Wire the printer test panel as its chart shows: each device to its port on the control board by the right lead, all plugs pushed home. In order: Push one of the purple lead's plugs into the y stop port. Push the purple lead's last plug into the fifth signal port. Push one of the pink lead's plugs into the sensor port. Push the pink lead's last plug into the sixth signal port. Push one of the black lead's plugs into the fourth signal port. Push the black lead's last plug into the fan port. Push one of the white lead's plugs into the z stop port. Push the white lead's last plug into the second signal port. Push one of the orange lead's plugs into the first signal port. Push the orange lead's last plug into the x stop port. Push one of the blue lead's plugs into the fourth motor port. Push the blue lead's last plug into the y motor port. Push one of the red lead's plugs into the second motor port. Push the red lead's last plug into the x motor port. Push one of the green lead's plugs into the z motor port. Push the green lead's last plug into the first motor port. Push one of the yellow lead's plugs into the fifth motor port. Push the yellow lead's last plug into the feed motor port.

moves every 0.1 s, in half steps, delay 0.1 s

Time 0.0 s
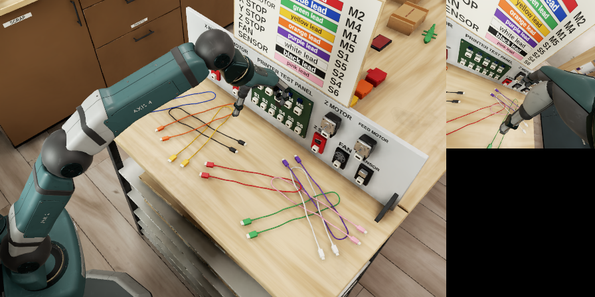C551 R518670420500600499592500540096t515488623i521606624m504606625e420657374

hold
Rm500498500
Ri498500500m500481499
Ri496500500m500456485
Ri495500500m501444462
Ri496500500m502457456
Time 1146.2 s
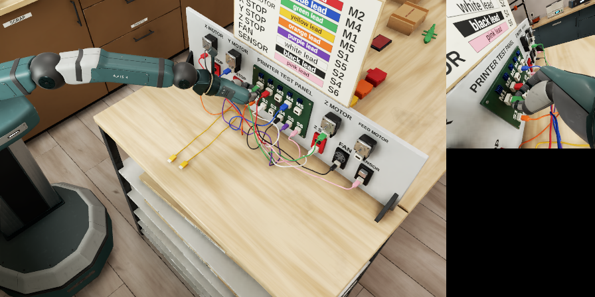C551 R521713479560547565566516427003t512534624i516557625m507545563e381677458

R504502518500498500500
R501504516505502505500
R501506514510504510500
R503508514513506512500
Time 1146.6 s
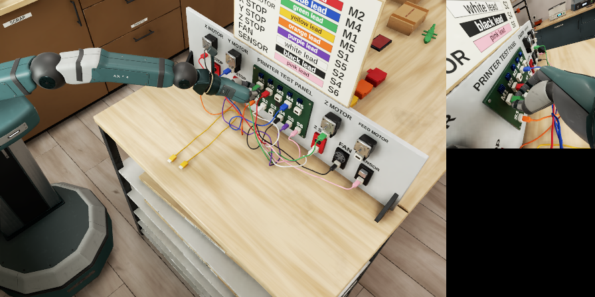C551 R521713480560547565567514427003t513534624i516558625m507545562e381677459

R505506511
R505504511502500502500
R503504512497498497500
R503504512495496495500t511531487i506470485
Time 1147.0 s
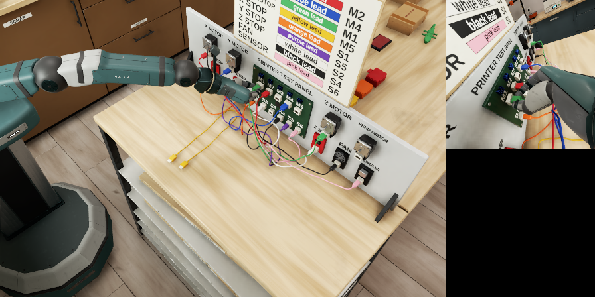C551 R521713480560546565564522426003t512534624i516558625m507545562e382680459

R503504514
hold
hold
R502504508497498497500t506516495i503484494
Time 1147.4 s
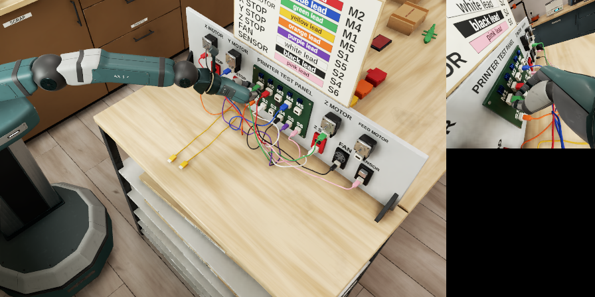C551 R521713480560546565565518427003t513534624i516558625m507545562e382678459

R498506502493496495500t500499500i500499500
R498506498493496495500t500498500i500502500
R497506497495498495500t499496500i499504500
R499504496t500494500i499505499m500500502
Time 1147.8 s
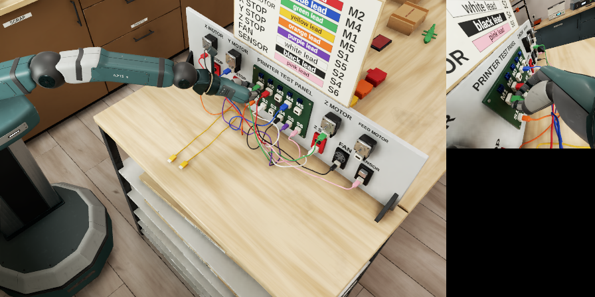C551 R521713480560547565567514427005t513532625i516560626m507545562e381676459

R499500494t501495500i499505500m500497504
Rt502498500i500505500m499500506
Ri500505500m500498506
Rt501501500i499505500m499500507
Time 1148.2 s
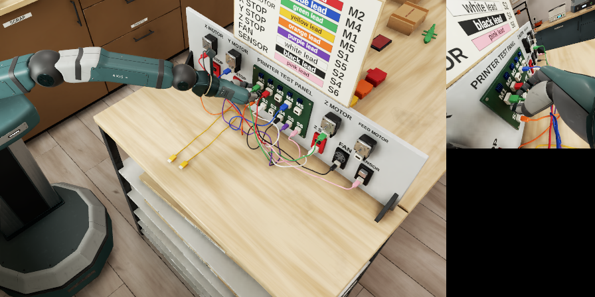C551 R521714479561547564567512427011t514527625i515563625m507543566e381675458

Ri499505500
Ri499505501m500501504
hold
R500502502
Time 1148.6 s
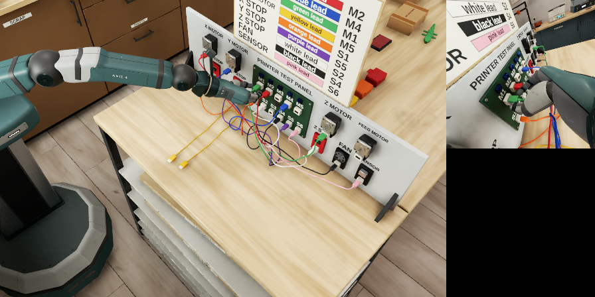C551 R521713479561547564567512427011t515528625i515565624m506543572e381675458

hold
R495494497i500504501
R487484488t501498500i500506501
R477474480500502500500t501497500i500507501
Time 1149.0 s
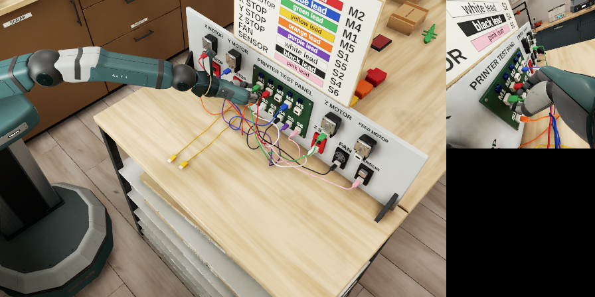C551 R520713479561547564567512427012t515528625i515566625m507544574e380673458

R469468478500502500500t500497500i500503500
R454464475496502501500i500499500
R437458473491500504500i500497500
R417458475477492507500i500497500
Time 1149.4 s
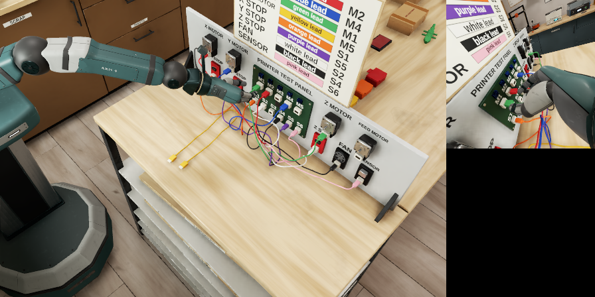C551 R514707474562547563566511426017t515525625i515572626m507544574e375660456

R400468483461482510500
R389492489450474515500
R388520494447468518500
R389542498447466518500
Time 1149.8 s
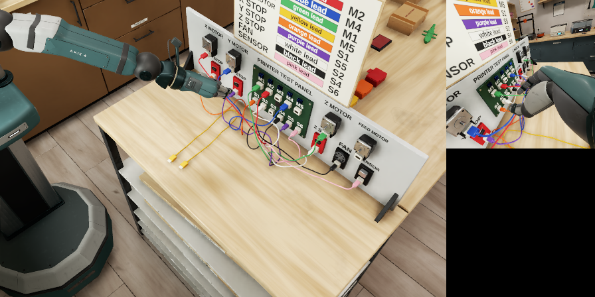C551 R494702469553565555574498432016t515525625i515569626m507544574e361640454

R394556501449464517500
R392554501449460517500
R389544499447458520500
R385536500447454520500
